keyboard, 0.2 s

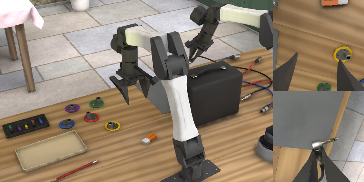R 223 831 1615, -29 94 19, -78 -35 52, 13. L -18 807 1269, -1 100 2, -85 0 -52, 75. Camera 924, -1 52 85, 100 2 0

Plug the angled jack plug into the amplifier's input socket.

R> a24 r8 s9 i7 q11 j2 x10
